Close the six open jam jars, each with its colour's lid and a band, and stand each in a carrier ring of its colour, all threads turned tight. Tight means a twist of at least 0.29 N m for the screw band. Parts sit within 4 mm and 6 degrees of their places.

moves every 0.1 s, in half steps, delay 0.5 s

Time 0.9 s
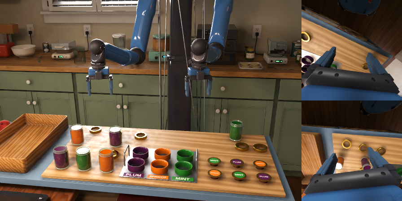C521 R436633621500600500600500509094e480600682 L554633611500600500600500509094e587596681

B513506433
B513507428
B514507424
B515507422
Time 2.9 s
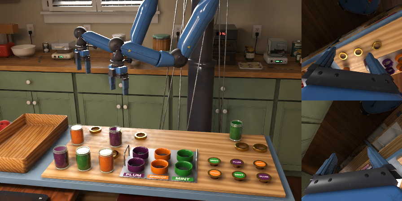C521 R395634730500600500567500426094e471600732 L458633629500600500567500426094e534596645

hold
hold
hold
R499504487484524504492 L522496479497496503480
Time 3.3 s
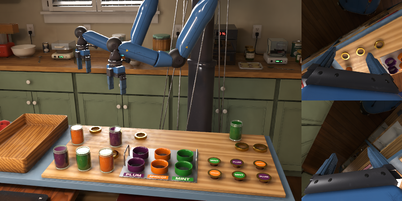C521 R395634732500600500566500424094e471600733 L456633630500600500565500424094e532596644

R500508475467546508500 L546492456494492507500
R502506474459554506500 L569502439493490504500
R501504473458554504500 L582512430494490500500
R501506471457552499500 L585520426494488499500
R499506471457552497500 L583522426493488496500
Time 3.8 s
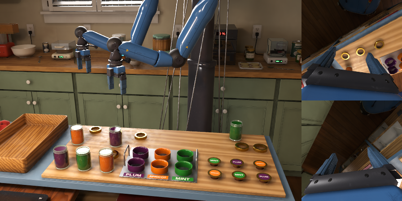C521 R396634732500600500566500424094e471600733 L457633630500600500565500424094e532596644

R497506472454550493500 L583522426492488498500
R498504475453548488500 L581522426492488500500
R500504475452544486500 L583522426491488502500
R502504476451542481500 L583522426491488502500
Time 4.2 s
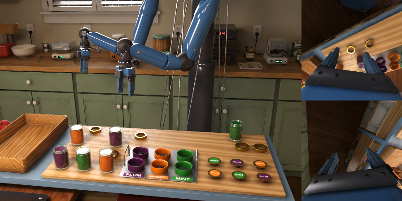C521 R395635726491596474533478408086e477602736 L470634618497600495571499429074e544601643

R504502476456536470500 L583522426491488502500
R504504476458528461500 L583522424493488502500
R503504478460524453500 L581520424493488502500
R503504478464520448500 L579520425491488502500
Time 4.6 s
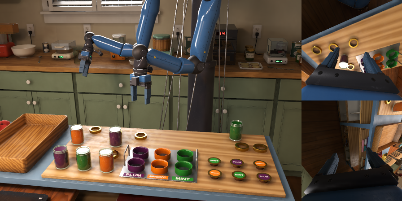C521 R395636720481583448495447416086e483604737 L489639601499600490577495436074e557604643

R505504479466518446500 L581522426491488502500
R507502479467516444500 L583522424491488502500
R509502480467514442500 L583522424491488502500
R507502481469512443500 L583522424491488504500
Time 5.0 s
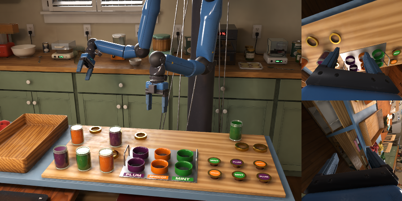C521 R396637714480566428460427444086e485604738 L508644585497599485583494444074e567606646

R504502483471510443500 L583520424491490504500
R504502483473508444500 L581520424491490502500
R504500484477504451500 L581520424491488502500
R503500486482502458500 L581520424493488504500
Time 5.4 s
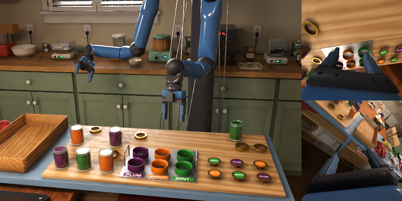C521 R397638710494550414425441471086e478602740 L526648569497598479587493452074e570606647

R504500491487500470500 L583522424493488504500
R503500495493500480500 L584520422491488504500
R501498496497500489500 L584520422491488504500
L581520424493488504500
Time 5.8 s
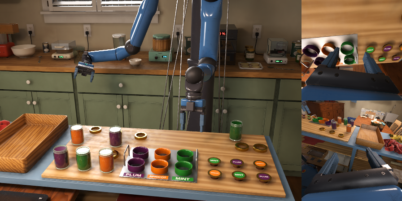C521 R398639705504530405404475488086e470599742 L544653553496596474591493460074e571606644

R500500500 L581520424493488504500
L581518424493490504500
L581518424492490506500
L581518426492488506500
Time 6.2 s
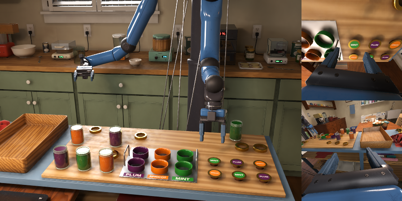C521 R399639703510518402401499490086e465597743 L563658536495595468595494469074e572604635

L572518434493490504500
L562518441493492502500
L546518456495492503500
L530516470
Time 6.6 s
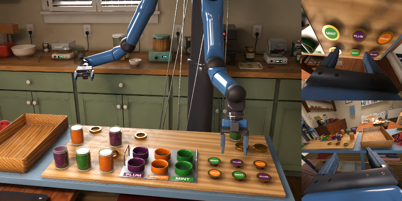C521 R399639703510517402401500490086e464597743 L581663520495593463597496477074e577600621

L514508485498498501500
L503500495
hold
hold
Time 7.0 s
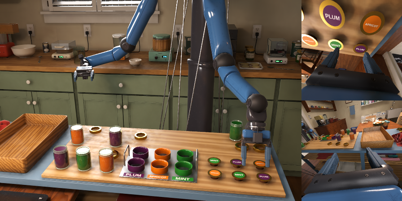C521 R399639703510517402401500490086e464597743 L597668506494591458599499484074e584593606

hold
hold
L506516501
L510530502
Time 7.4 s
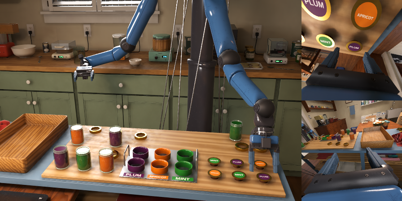C521 R399639703510517402401500490086e464597743 L602670502494590456599500487074e587588600

L508532500
L504524499500500498500
L502514500
L500504500500500500500
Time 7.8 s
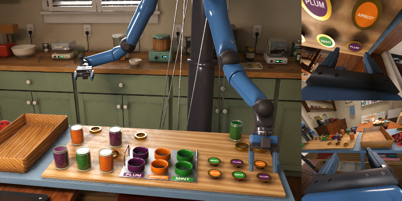C521 R399639703510517402401500490086e464597743 L602670502494590456599500487074e587588600

L500498500
hold
hold
L500500500500500500460
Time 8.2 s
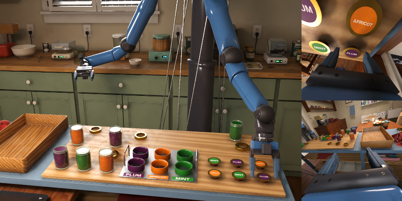C521 R399639703510517402401500490086e464597743 L603677502495590457599500487074e589584595

L500500500500500500460
L500500500500500500460
hold
L500498500500500500460
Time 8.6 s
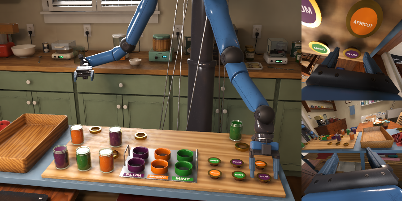C521 R399639703510517402401500490086e464597743 L603677502494590457599500487074e589584594

L500498500500500500490
L500494500500500500490
L498472501500496500490
L495448503502494500500
L479434511502492500500
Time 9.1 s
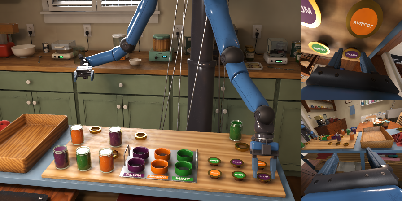C521 R399639703510517402401500490086e464597743 L603677502494590457599500487053e589584594

L459426523500490500500
L440438534500488500500
L419462543502488500500
L407482549502488500500
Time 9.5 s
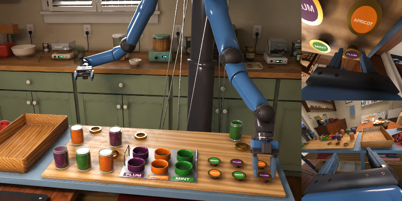C521 R399639703510517402401500490086e464597743 L603674502495590457599500488052e588586597

L403492550502488500500
L403496550502488500500
L405496550502488500500
L405496550502488500500
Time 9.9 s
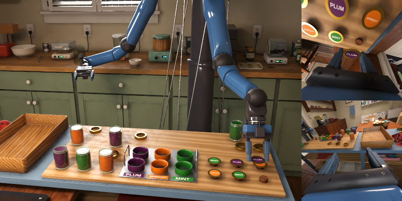C521 R399639703510517402401500490086e464597743 L595659506498590457600500495052e582595610

L404496552502488500500
L405496550500488502500
L405494548500490502500
L405496550502490500500
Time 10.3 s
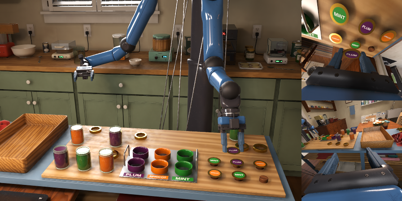C521 R399639703510517402401500490086e464597743 L574656517503591458600499505052e573601622

L405496550502488500500
L405494550500488500500
L405494550500488500500
L405494550502488500500
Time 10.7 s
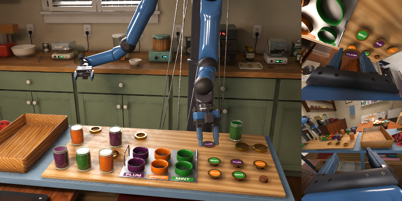C521 R399639703510517402401500490086e464597743 L552655528506591459599500515052e568603630

L405494550501488502500
L405496550500488502500
L405494548500488500500
L407494551500488500500
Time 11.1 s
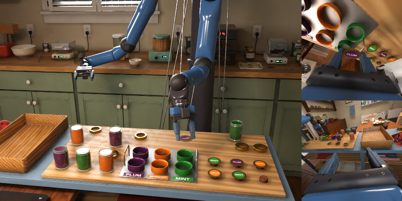C521 R399639703510517402401500490086e464597743 L531654539510591459597499523052e563603633

L407494551500488500500
L405494550500488500500
L405494550500488500500
L407494551500490500500
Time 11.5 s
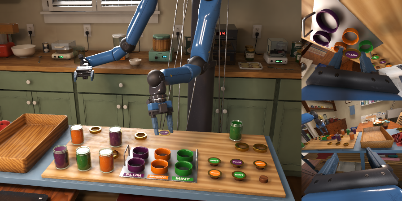C521 R399639703510517402401500490086e464597743 L510653550514591460594500533052e556602632

L407494549500490502500
L412494546500490502500
L422496540500490500500
L438500534500492500500
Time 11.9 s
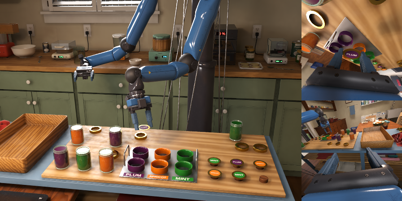C521 R399639703510517402401500490086e464597743 L488652561518590461591499542052e543598630

L457506524500494500500
L476508514
R502498500 L490506506
L498504500
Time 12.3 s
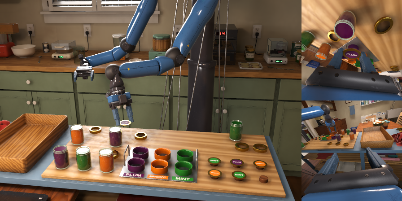C521 R399639703510517402401500490086e464597743 L468651572522590462587500549052e527589629

hold
hold
hold
hold
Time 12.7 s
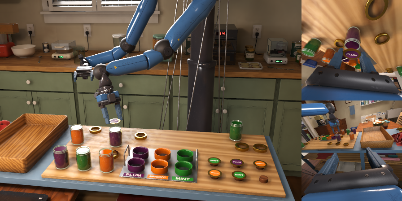C521 R399639703510517402401500490086e464597743 L457652577524590463584499554052e515580628

hold
L505514497500498502500
L510526494
L508528494
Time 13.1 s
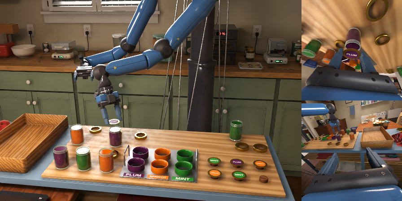C521 R399639703510517402401500490086e464597743 L457652577524590463585499553052e515580628

L503522497
L500512500
hold
hold
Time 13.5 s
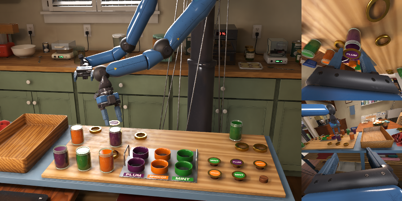C521 R399639703510517402401500490086e464597743 L458655577524590463584500554052e515580628

hold
L500500498
hold
hold
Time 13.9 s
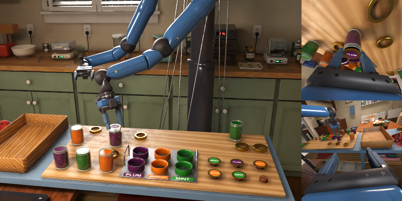C521 R399639703510517402401500490086e464597743 L458658576523590463584500554052e514578627

L500500500
L500500500500500500526
hold
hold
hold
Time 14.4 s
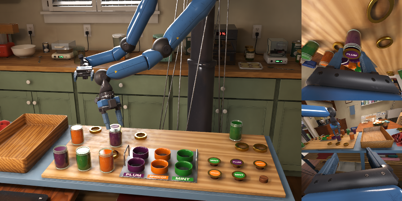C521 R399639703510517402401500490086e464597743 L458658576524590463584500554052e514578627

hold
hold
hold
L511488507503494505500
L521472516505486512500
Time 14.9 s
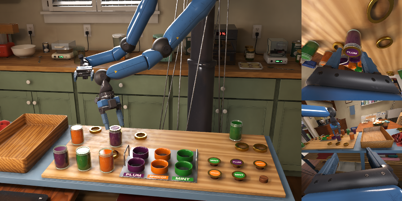C521 R399639703510517402401500490086e464597743 L458658576524590463584500554068e514578627

L539470526508480517500
L561476538512474519500
L577488546515470520500
L582502552515466520500
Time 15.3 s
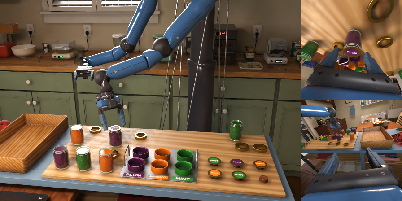C521 R399639703510517402401500490086e464597743 L458658576523590464584500555078e514578627

L576520550518464519500
L563546543518466517500
L546564532517468515500
L524570518517472513500
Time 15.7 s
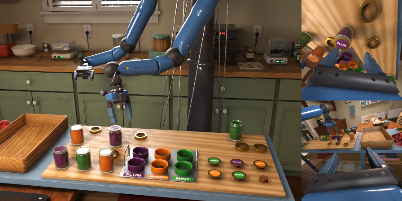C521 R399639703510517402401500490086e464597743 L468652583516595474573507568078e529591632

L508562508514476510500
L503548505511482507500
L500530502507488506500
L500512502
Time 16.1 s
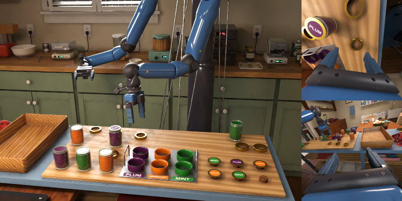C521 R399639703510517402401500490086e464597743 L483659593506599489552506585078e548601638

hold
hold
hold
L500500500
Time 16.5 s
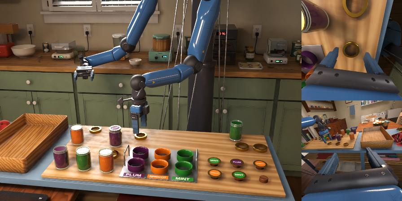C521 R399639703510517402401500490086e464597743 L485671595501600499537500593078e552602638

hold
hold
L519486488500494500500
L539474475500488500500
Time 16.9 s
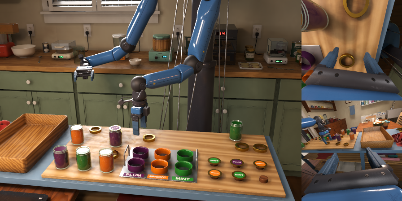C521 R399639703510517402401500490086e464597743 L485672596500600500536500593078e552602638

L552480468500484500500
L553492468500486498500
L544502474500488498500
L530508481500490500500
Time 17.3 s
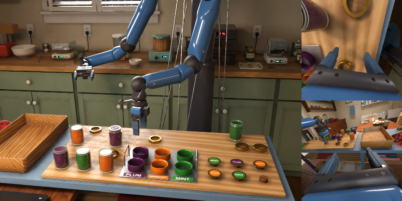C521 R399639703510517402401500490086e464597743 L486672595500600500535500594078e552602638

L515508491
hold
hold
L500498500
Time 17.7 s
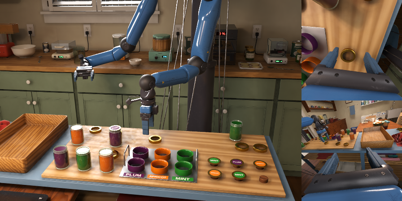C521 R399639703510517402401500490086e464597743 L496668589500600500525500597078e558604639

hold
hold
hold
L507514496
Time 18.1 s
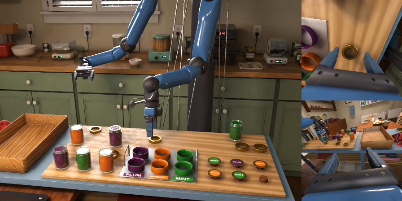C521 R399639703510517402401500490086e464597743 L499670587500600500522500598078e559604639

L517526492
L518532492
L515534491
L509530496
L504522499
L500512500
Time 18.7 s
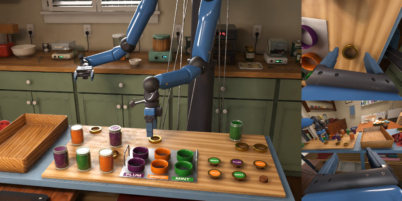C521 R399639703510517402401500490086e464597743 L500671586500600500522500598078e559604639

hold
hold
hold
L502500500500500500460
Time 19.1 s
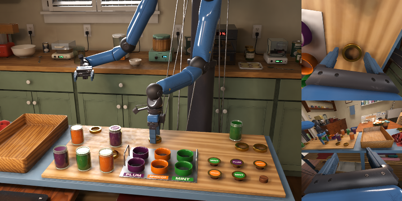C521 R399639703510517402401500490086e464597743 L503678585500600500522500598078e560604639

L502500500500500500460
L500500500500500500460
hold
L500498500500500500460
L500498500500500500460
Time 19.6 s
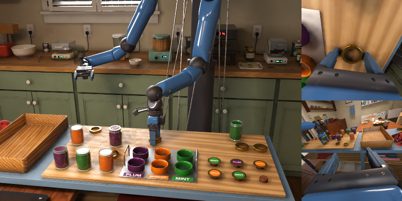C521 R399639703510517402401500490086e464597743 L503680585500600500522500598078e560604639

L500500500500500500490
L500500500500500500490
L500484500500496500490
L498456500500490500500
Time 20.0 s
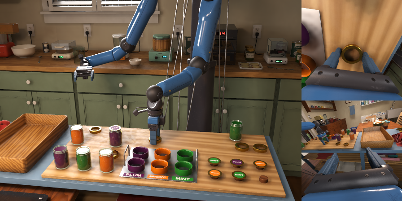C521 R399639703510517402401500490086e464597743 L503680585500600500522500598060e560604639

L488434499500482498500
L474420496500476498500
L454422493500476500500
L433436489500474500500
L417454485502474500500
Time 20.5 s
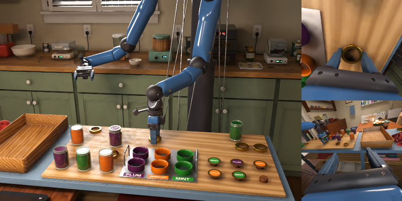C521 R399639703510517402401500490086e464597743 L503678585500600500521500598059e560604639

L409468483502474500500
L407476485500474500500
L407480485500476500500
L415482487500478500500
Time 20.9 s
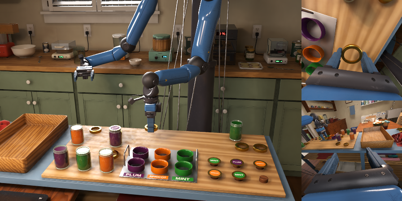C521 R399639703510517402401500490086e464597743 L497662584500600500505500600059e557603637

L427484488500480502500
L443492490500484502500
L458500494500488502500
L474504496500492502500
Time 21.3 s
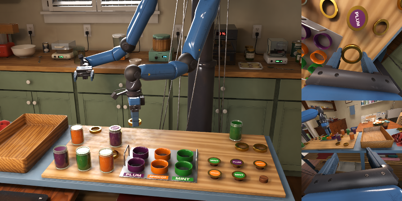C521 R399639703510517402401500490086e464597743 L478654580501600500484500599059e541597628

L490506498
hold
L502502500
hold
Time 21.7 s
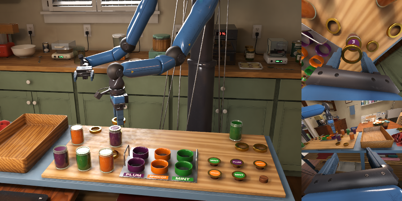C521 R399639703510517402401500490086e464597743 L461652577501600501469500595059e527587621

hold
L500500500
hold
hold
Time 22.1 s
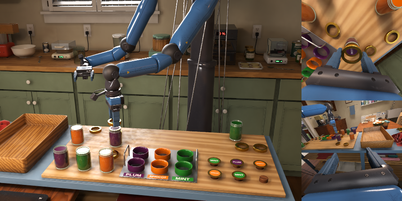C521 R399639703510517402401500490086e464597743 L458653577500600501466500594059e524584620

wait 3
L500516500
L502532500498498500500
L502532500
L500526502
L500516500
L500504500
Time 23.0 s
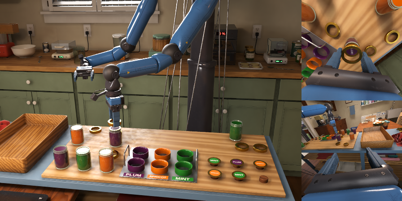C521 R399639703510517402401500490086e464597743 L458653577500600500466500594059e524584620

hold
hold
L500502500500506500500
L500502500500536500500
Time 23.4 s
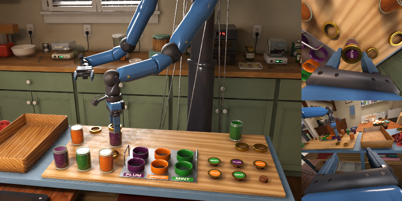C521 R399639703510517402401500490086e464597743 L458660577500600500465500594059e523583619

L500504500500568500500
L500504500500582500500
L502504500500584500500
L502504500500586500500
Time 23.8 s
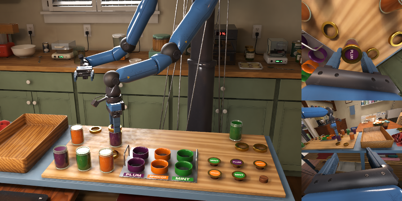C521 R399639703510517402401500490086e464597743 L458660577500600500465500594059e523583619

L502504500500586500500
L502504500500584500500
L502504500500584500500
L502504500500586500500
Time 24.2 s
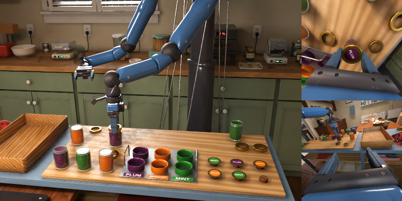C521 R399639703510517402401500490086e464597743 L458660577500600500507500600059e523583619

L502504500500584498500
L502504500499584498500
L502504500500586500500
L502506500500586500500
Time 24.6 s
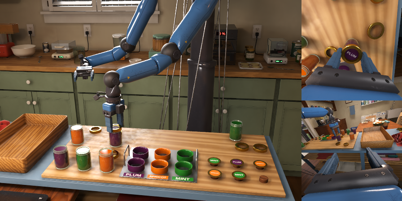C521 R399639703510517402401500490086e464597743 L458660577500600500566500575059e523583619

L502506500500584500500
L502506500500584500500
L502506500498586500500
L502506499498586500500
